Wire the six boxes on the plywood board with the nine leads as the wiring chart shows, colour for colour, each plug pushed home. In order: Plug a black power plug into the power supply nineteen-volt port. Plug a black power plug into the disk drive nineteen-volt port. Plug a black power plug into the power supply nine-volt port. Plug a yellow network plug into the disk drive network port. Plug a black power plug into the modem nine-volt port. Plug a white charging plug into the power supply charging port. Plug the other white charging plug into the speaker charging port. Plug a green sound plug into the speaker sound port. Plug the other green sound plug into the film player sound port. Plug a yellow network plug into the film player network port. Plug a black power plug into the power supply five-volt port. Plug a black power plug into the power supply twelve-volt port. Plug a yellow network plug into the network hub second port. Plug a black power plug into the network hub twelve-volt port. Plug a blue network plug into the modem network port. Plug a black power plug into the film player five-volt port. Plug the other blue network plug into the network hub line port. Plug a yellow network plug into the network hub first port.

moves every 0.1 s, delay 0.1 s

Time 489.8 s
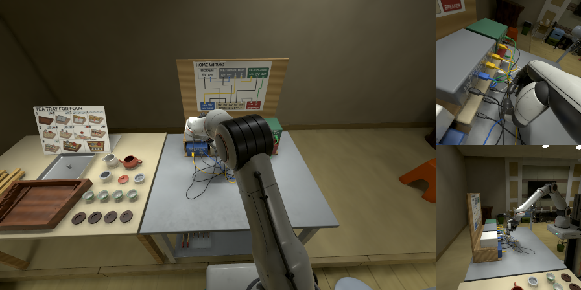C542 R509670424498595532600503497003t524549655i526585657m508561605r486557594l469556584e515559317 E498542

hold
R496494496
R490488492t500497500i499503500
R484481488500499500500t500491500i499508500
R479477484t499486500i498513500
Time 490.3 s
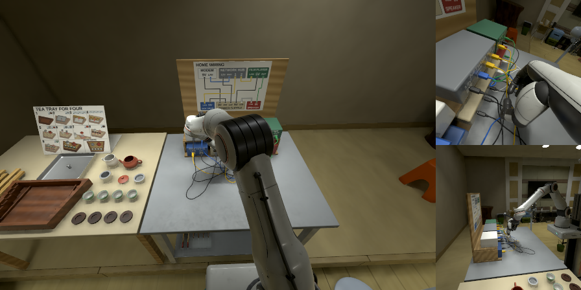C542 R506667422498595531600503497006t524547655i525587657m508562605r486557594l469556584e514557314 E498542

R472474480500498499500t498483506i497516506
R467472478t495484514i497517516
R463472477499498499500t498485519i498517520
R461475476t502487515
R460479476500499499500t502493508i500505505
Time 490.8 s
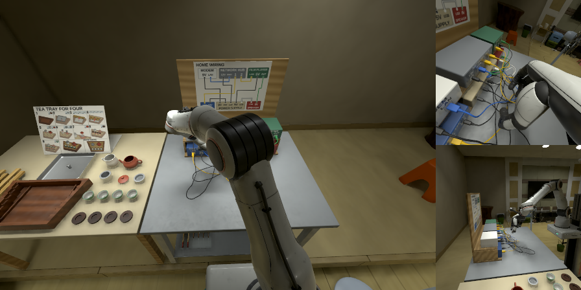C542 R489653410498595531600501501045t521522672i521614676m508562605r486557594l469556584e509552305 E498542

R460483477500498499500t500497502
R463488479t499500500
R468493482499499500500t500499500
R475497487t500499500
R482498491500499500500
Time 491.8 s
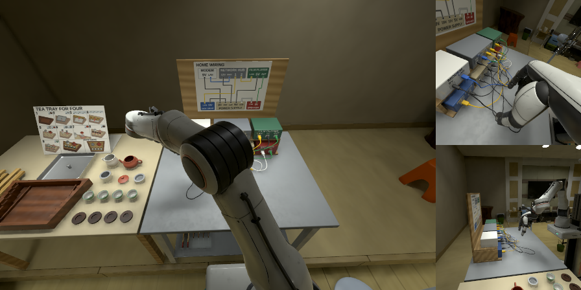C542 R466646397499595531600500503051t522516677i521616678m508562605r486557594l469556584e501553301 E498542

hold
hold
hold
hold
hold
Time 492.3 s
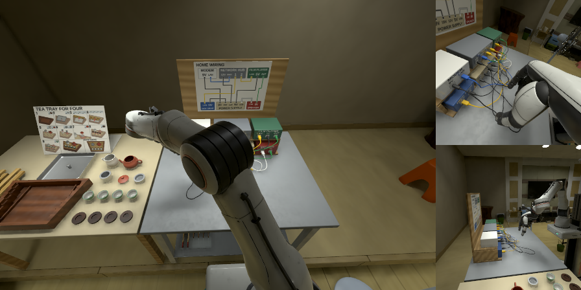C542 R466646397499595531600500503051t522516677i521616678m508562605r486557594l469556584e501553301 E498542

done
